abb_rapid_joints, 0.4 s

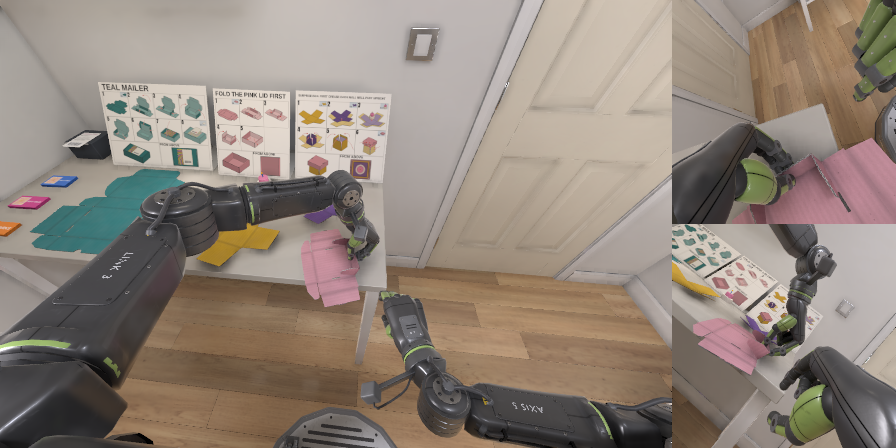R joints 29 46 -88 131 -42 -71 88, 373 -75 821, 56 16 -81, 79 21 58, 17, tips 15 25 124, 15 69 125, 6 44 74, -10 40 66, -21 39 59. L joints 79 13 -94 70 86 -65 -13, 511 3 825, -13 33 -93, -31 88 36, 0, tips 15 -42 124, 23 -54 125, 7 -54 125, -10 -43 56, -22 -41 51. Torso joints 402. Base. Head 6 46. Camera 103 7 1372, 69 7 -72, 10 -99 0
T_ROB_R: MoveAbsJ [29.2,45.6,-88.1,130.8,-42.3,-70.9,88.4], vmax, fine, tool0;
T_ROB_R: g_MoveTo 16.8;
T_ROB_R: Set_thumb [14.6,24.8,124.1];
T_ROB_R: Set_index [15.3,69.5,125.4];
T_ROB_R: Set_middle [6.3,43.6,74.0];
T_ROB_R: Set_ring [-9.6,39.8,66.0];
T_ROB_R: Set_little [-21.4,39.2,59.3];
T_ROB_L: MoveAbsJ [78.6,13.0,-93.7,70.2,85.5,-64.7,-13.0], vmax, fine, tool0;
T_ROB_L: g_MoveTo 0.0;
T_ROB_L: Set_thumb [14.9,-41.6,124.2];
T_ROB_L: Set_index [23.4,-53.5,125.2];
T_ROB_L: Set_middle [6.6,-54.1,124.9];
T_ROB_L: Set_ring [-10.0,-42.7,56.0];
T_ROB_L: Set_little [-21.8,-41.3,51.1];
Set_torso [402.3];
Set_base [0.0,0.0,0.0];
Set_head [5.9,46.0];

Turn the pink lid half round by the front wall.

T_ROB_R: MoveAbsJ [29.3,45.6,-88.1,130.9,-42.2,-70.9,88.3], vmax, fine, tool0;
T_ROB_R: g_MoveTo 17.4;
T_ROB_R: Set_thumb [14.8,24.9,124.0];
T_ROB_R: Set_index [15.2,69.7,125.3];
T_ROB_R: Set_middle [6.2,43.7,73.6];
T_ROB_R: Set_ring [-9.6,39.8,66.1];
T_ROB_R: Set_little [-21.0,39.2,58.6];
T_ROB_L: MoveAbsJ [79.5,14.3,-94.8,69.4,77.5,-64.3,19.9], vmax, fine, tool0;
T_ROB_L: Set_thumb [16.0,-55.8,119.0];
T_ROB_L: Set_index [21.7,-45.8,122.2];
T_ROB_L: Set_middle [6.0,-47.4,121.2];
T_ROB_L: Set_ring [-10.0,-43.3,55.8];
T_ROB_L: Set_little [-21.1,-40.6,51.6];
Set_base [0.0,-0.1,0.0];
